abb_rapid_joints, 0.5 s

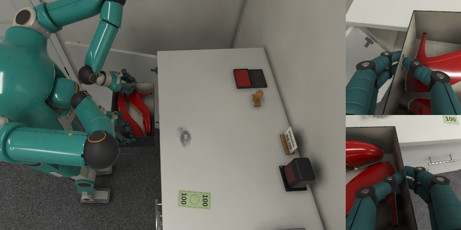R joints 106 41 -101 140 -125 101 40, 377 -129 942, 62 -26 -74, -16 -97 20, 0, tips 0 -8 145, 12 6 146, -12 6 146. L joints 114 37 -109 138 -121 95 46, 380 133 936, 61 32 -72, 22 -95 -23, 0, tips 0 7 145, 12 -7 146, -12 -8 146. Torso joints 474. Camera 511 -582 1846, 3 52 -85, 100 -5 1
T_ROB_R: MoveAbsJ [106.5,41.2,-101.3,140.4,-125.5,101.0,39.9], vmax, fine, tool0;
T_ROB_R: g_MoveTo 0.0;
T_ROB_R: Set_thumb [0.0,-7.8,144.8];
T_ROB_R: Set_index [11.5,6.2,145.9];
T_ROB_R: Set_middle [-11.5,6.2,145.7];
T_ROB_L: MoveAbsJ [114.1,36.8,-109.3,137.5,-121.0,95.4,46.4], vmax, fine, tool0;
T_ROB_L: g_MoveTo 0.0;
T_ROB_L: Set_thumb [0.0,6.6,145.0];
T_ROB_L: Set_index [11.5,-7.3,146.1];
T_ROB_L: Set_middle [-11.5,-7.6,146.2];
Set_torso [474.4];

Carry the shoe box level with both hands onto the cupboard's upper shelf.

T_ROB_R: MoveAbsJ [93.9,31.5,-112.8,128.5,-141.2,97.7,44.2], vmax, fine, tool0;
T_ROB_R: g_MoveTo 0.3;
T_ROB_R: Set_thumb [0.0,17.8,128.8];
T_ROB_R: Set_index [11.5,-14.4,135.0];
T_ROB_R: Set_middle [-11.5,-14.5,134.9];
T_ROB_L: MoveAbsJ [100.0,27.8,-120.2,126.2,-136.1,93.4,51.6], vmax, fine, tool0;
T_ROB_L: Set_thumb [0.0,-19.4,129.0];
T_ROB_L: Set_index [11.5,12.9,134.9];
T_ROB_L: Set_middle [-11.5,12.7,135.0];
